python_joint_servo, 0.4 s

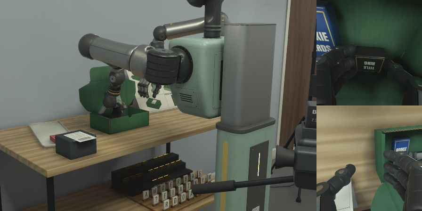R joints 120 34 -121 95 -64 28 63, 574 -171 904, 1 18 -98, 0 98 18, 48, tips 0 -33 145, 23 32 147, 0 32 147, -23 32 147. L joints 100 12 -112 83 -64 -6 71, 643 38 793, 33 -1 -94, 1 100 0, 46, tips 0 32 145, 23 -31 146, 0 -31 147, -23 -29 146. Torso joints 611. Base. Camera -892 1175 1302, 70 -68 -22, -69 -72 1
right.servo_j([2.093, 0.588, -2.116, 1.664, -1.111, 0.483, 1.098])
right.gripper.move(0.048)
right.move_thumb(0.000, -0.033, 0.145)
right.move_index(0.023, 0.032, 0.147)
right.move_middle(0.000, 0.032, 0.147)
right.move_ring(-0.023, 0.032, 0.147)
left.servo_j([1.743, 0.207, -1.960, 1.450, -1.125, -0.110, 1.239])
left.gripper.move(0.046)
left.move_thumb(0.000, 0.032, 0.145)
left.move_index(0.023, -0.031, 0.146)
left.move_middle(0.000, -0.031, 0.147)
left.move_ring(-0.023, -0.029, 0.146)
torso.move(0.611)
base.move(0.000, 0.000, 0.000)

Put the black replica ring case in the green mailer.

right.move_thumb(0.000, -0.034, 0.145)
right.move_ring(-0.023, 0.033, 0.147)
left.servo_j([1.743, 0.206, -1.961, 1.450, -1.126, -0.111, 1.240])
left.gripper.move(0.048)
left.move_thumb(0.000, 0.033, 0.145)
left.move_index(0.023, -0.032, 0.146)
left.move_middle(0.000, -0.032, 0.147)
left.move_ring(-0.023, -0.030, 0.146)
